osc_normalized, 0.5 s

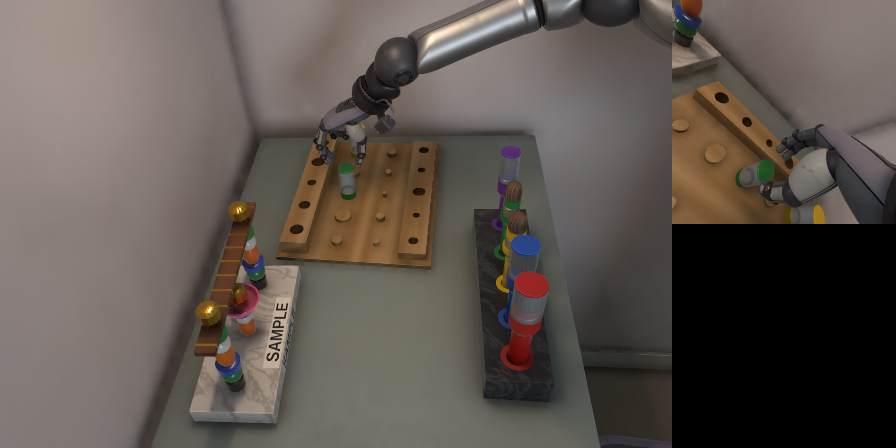R 671 -287 92, 0 0 -100, 99 -11 0, 38, tips 13 14 104, 20 65 105, 5 65 105, -8 34 56. Base. Camera 475 486 687, 21 -70 -68, -98 -19 -10

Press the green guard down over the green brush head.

[-0.007, 0.004, -0.131, 0.000, 0.000, 0.000, 0.17, -0.001, 0.027, 0.000, 0.000, -0.023, -0.001, 0.003, -0.025, -0.001, 0.000, 0.000, 0.000, 0.000, 0.000, 0.000]
